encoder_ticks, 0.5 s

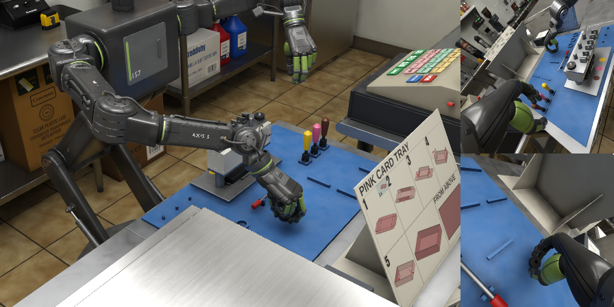R joints 88 25 -103 72 67 -47 45, 646 -100 43, 0 0 -100, 97 25 0, 22, tips 15 29 124, 24 65 125, 6 66 125, -10 40 60, -21 41 54. L joints 94 74 -75 118 94 -69 10, 434 259 221, 0 -1 -100, -81 58 0, 37, tips 15 -21 124, 24 -72 126, 6 -73 126, -10 -40 66, -22 -39 60. Torso joints 382. Base. Camera 1179 -1021 908, -51 67 -55, 79 61 0
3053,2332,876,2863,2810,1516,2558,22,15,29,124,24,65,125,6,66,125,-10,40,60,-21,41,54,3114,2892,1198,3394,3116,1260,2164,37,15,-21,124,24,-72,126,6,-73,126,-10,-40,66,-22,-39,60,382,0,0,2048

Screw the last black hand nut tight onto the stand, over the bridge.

3174,2434,877,3161,2772,1370,2746,7,16,42,120,23,58,123,6,58,122,-10,41,57,-22,42,52,3115,2892,1198,3393,3117,1259,2164,37,15,-21,124,24,-72,126,6,-73,126,-10,-40,66,-21,-39,60,382,0,0,2048
